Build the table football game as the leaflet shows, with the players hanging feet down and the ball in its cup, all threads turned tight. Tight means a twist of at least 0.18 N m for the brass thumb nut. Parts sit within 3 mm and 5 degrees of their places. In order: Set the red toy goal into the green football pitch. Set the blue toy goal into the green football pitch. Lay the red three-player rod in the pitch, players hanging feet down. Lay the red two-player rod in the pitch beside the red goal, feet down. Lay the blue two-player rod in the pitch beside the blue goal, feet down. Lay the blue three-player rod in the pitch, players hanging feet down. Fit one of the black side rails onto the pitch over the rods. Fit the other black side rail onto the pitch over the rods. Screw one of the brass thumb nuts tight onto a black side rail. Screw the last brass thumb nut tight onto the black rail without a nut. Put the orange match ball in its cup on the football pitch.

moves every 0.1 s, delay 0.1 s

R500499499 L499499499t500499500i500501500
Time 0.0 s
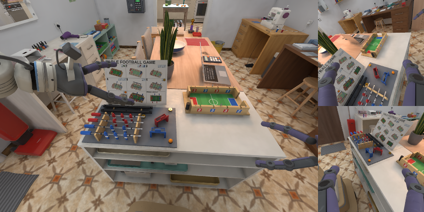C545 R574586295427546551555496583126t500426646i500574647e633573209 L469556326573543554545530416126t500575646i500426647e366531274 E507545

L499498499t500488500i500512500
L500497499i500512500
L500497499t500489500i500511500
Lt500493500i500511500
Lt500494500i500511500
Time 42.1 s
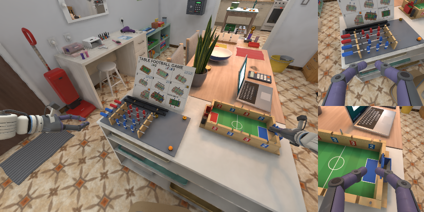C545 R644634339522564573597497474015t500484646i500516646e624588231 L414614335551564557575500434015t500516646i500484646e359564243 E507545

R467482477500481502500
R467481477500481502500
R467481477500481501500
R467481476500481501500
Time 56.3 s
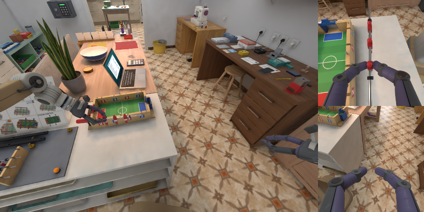C545 R604614313464565567588500547015t500484646i500516646e635569211 L427627350566575511518499402005t500510645i500488646e380560290 E507545

L508497513501480500500
L508496513500481499500
L509496513500481499500
L509497512501480500500
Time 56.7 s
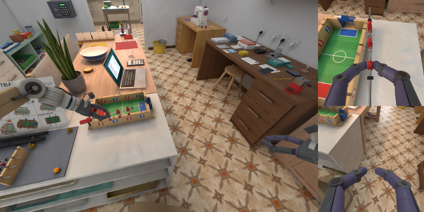C545 R604614313464565567588500547015t500484646i500516646e635569211 L431626357560574529544499410005t500509645i500488646e376564284 E507545

L509497512501480500500
L508497512501481500500
L509497513500481500500
L509497513500481500500
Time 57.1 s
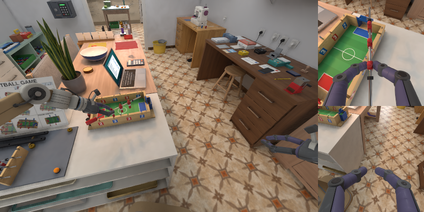C545 R604614313464565567588500547015t500484646i500516646e635569211 L434626363549574545568500427005t500510645i500488646e376568282 E507545

L509497513500481500500
L509497512501480500500
L509497513501480500500
L510497513501481500500e525523509
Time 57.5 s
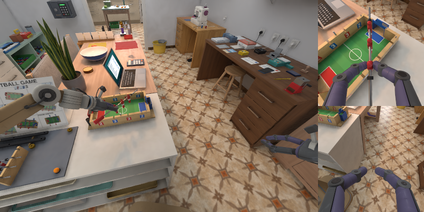C545 R604614313464565567588500547015t500484646i500516646e635569211 L438625369534574558586500449005t500510645i500488646e380571284 E507545

L509497514500481500500e534533507
L508498512500481500500e538533506
L508498513500481500500e538525506
L509498513500481500500e536518508
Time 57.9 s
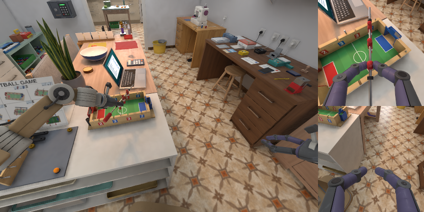C545 R604614313464565567588500547015t500484646i500516646e635569211 L441624376517574565597499475005t500509645i500488646e392582287 E507545

L509498513500480501500e536513508
L509498513501480501500e534510507
L509500513501481500500e531505508
L509506512500483500500e525500509
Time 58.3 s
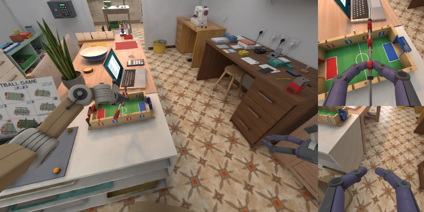C545 R604614313464565567588500547015t500484646i500516646e635569211 L444625382498574567600499503005t500510645i500488646e407589290 E507545

L508512511500484501500e522497509
L505519508501489501500e517498506
L502524504501493501500e511501501
L499526501e508503498
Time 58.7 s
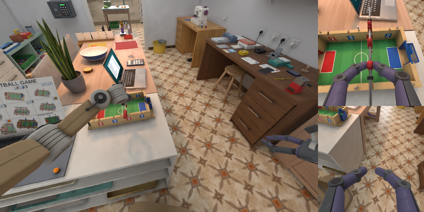C545 R604614312464565567588500547015t500484646i500516646e634569211 L447631386485575565597500523005t500510645i500488646e416589293 E507545

L499526500e507505496
L499525499e508506496
L499522499e509506496
L499512499
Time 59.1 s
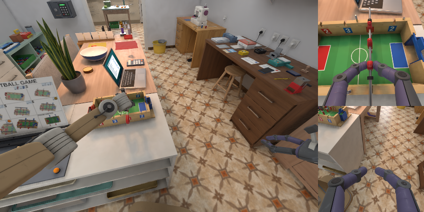C545 R604614312464565567588500547015t500484646i500516646e635569211 L447643386483575564597500525005t500510645i500488646e419591292 E507545

hold
L499499499
hold
L499499499
L499500500
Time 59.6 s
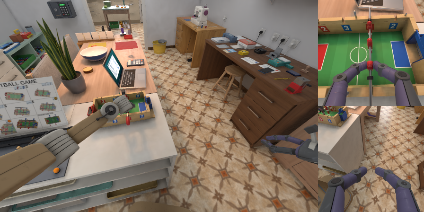C545 R604614312464565567588500547015t500484646i500516646e635569211 L447645387483574565597500525005t500510645i500488646e420592291 E507545

L499501501500499500500
L499501500e507501500
L499502499e507503498
L498505499e506503498
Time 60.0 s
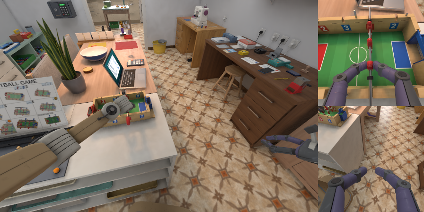C545 R604614312464565567588500547015t500484646i500516646e635569211 L447646387483574565597500525005t500510645i500488646e422592291 E507545

L499506499e507502499
L500507499e507501499
L499506499e507501499
L499503499e505500499
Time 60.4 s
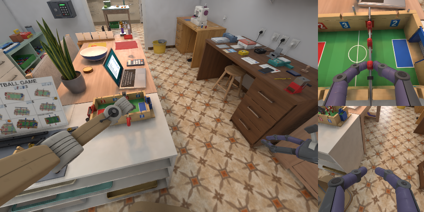C545 R604614312464565567588500547015t500484646i500516646e635569211 L447649387483575564597500525005t500510645i500488646e424593291 E507545

Le502499500
hold
hold
Lt500482491i500530482
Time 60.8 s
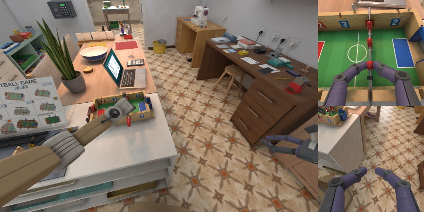C545 R604614313464565567588500547015t500484646i500516646e635569211 L447650387483574565597500525005t500509645i500488646e425593290 E507545

Lt500494498i500511496
Lt500501500i500499500
Lt500503500i500497500
L498501499t500503500i500497500
hold
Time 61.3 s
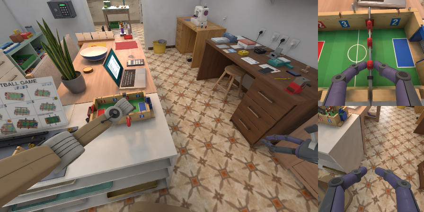C545 R604614313464565567588500547015t500484646i500516646e635569211 L447650387483574565597500525010t500512646i500485646e425593290 E507545

Li500499500
Lt500502500
L499497498t500503500
L499490498t500503500
